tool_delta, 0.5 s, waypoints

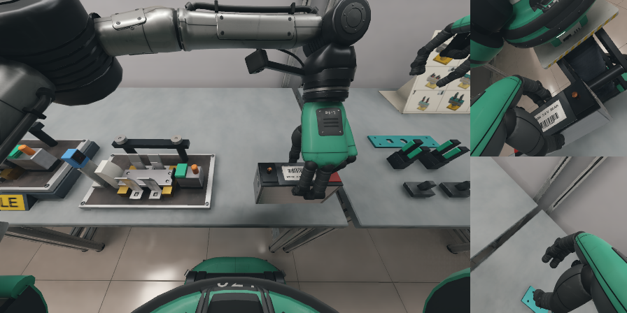R 439 163 361, 1 100 -1, -18 1 98, 42, tips 15 18 124, 24 76 126, 6 75 125, -10 40 66, -22 39 59. L 119 260 157, 1 100 1, -2 -1 100, 46, tips 15 -17 124, 24 -78 125, 7 -78 125, -10 -43 56, -22 -42 51. Base. Head 0 45. Camera 436, 0 79 61, 100 0 0

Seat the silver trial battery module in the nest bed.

R500499500t500500500i500501500m500501500r500500500l501500500 L558512489500500501485t504458486i498522495m499522493r500500500l501501501 B500500500
